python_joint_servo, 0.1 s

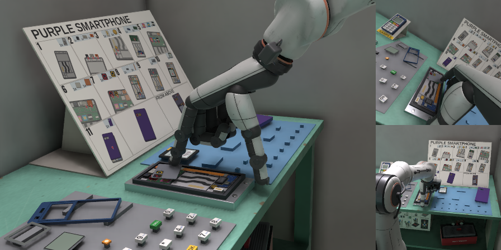R joints 4 -7 120 3 33 -16, 590 13 798, 2 9 -100, 100 -4 2, 101, tips 22 -16 175, 22 151 175, 8 62 106, -14 57 94, -30 56 84. Torso joints 238. Base. Camera 281 654 1098, 47 -83 -30, -88 -47 -5
arm.servo_j([0.069, -0.114, 2.103, 0.049, 0.571, -0.284])
arm.gripper.move(0.101)
arm.move_thumb(0.022, -0.016, 0.175)
arm.move_index(0.022, 0.151, 0.175)
arm.move_middle(0.008, 0.062, 0.106)
arm.move_ring(-0.014, 0.057, 0.094)
arm.move_little(-0.030, 0.056, 0.084)
torso.move(0.238)
base.move(0.000, 0.000, 0.000)

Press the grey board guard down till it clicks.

arm.servo_j([0.068, -0.111, 2.101, 0.048, 0.572, -0.283])
arm.gripper.move(0.097)
arm.move_index(0.022, 0.149, 0.175)
arm.move_little(-0.030, 0.056, 0.085)
